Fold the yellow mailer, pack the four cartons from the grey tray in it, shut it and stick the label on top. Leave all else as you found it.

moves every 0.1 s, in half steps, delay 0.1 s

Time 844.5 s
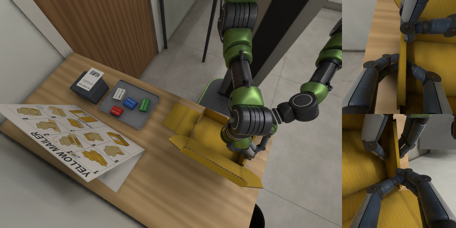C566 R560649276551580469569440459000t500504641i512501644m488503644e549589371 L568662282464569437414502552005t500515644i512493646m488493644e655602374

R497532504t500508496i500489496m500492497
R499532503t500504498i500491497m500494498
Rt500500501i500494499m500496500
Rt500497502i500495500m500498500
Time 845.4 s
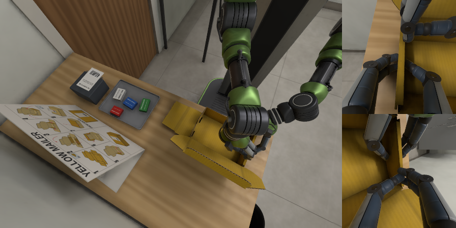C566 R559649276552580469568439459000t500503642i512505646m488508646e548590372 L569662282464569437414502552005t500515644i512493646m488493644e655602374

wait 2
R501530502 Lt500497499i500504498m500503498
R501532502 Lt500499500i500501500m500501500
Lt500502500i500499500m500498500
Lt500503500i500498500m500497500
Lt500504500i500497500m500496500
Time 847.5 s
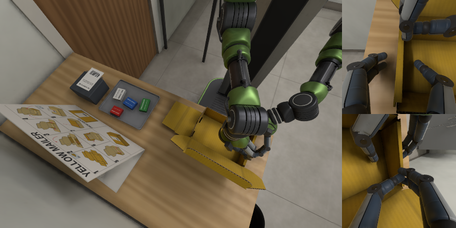C566 R559649276552579468568439460000t500503642i512506646m488508646e548590372 L568662283464569438414502552057t500541645i512467647m488467646e655602374

Lt500497500
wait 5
R502532503
R502534503
hold
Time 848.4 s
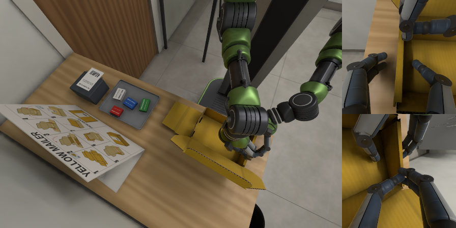C566 R559649276552579468568439460000t500503642i512506646m488508646e548590372 L568662283464569438414502552053t500538645i512467647m488467646e655602374

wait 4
Lt500501500
hold
L499504494
L498506492
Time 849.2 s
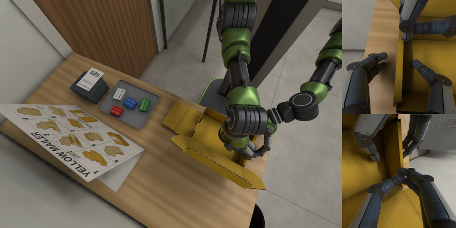C566 R559649276552579468568439460000t500504642i512506646m488509646e548590372 L568662283464569438414502552054t500538645i512467647m488467646e655602374

hold
hold
hold
R502536503
hold
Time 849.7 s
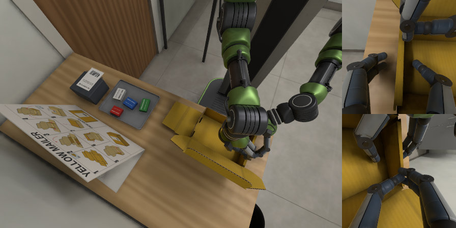C566 R559649276552579468568439460000t500504642i512506646m488509646e548590372 L568662282464569438414502552054t500538645i512467647m488467646e654602374

R502538503
R502540503
hold
hold
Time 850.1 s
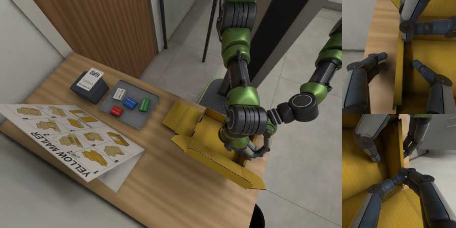C566 R559650276552579468568439460000t500504642i512507647m488510646e548590372 L568662282464569438415502552054t500538645i512467647m488467646e654602374

hold
R504528503
R504518503
R507506501
R509494500
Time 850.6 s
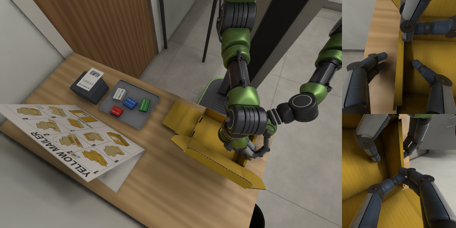C566 R559649276552579468568439459000t500504642i512507647m488509646e548590372 L568662282464569438415502552054t500538645i512467647m488467646e654602374

R507476501500500500500 Lt500498500
R504460503498500497500t500497501i500496498m500497499 Lt500496500
R500462504i500498498m500498499
Ri500497498m500498499
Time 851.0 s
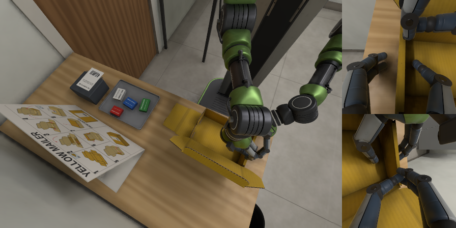C566 R560646275552579469568439459000t500501643i512503647m488506646e548590372 L568663281464569438415502552053t500537645i512467647m488467646e654602374

Rt500501500i500495498m500496499
Rt500503499i500494497m500495498
Ri500494497m500495498
Rt500502500i500495498m500496498
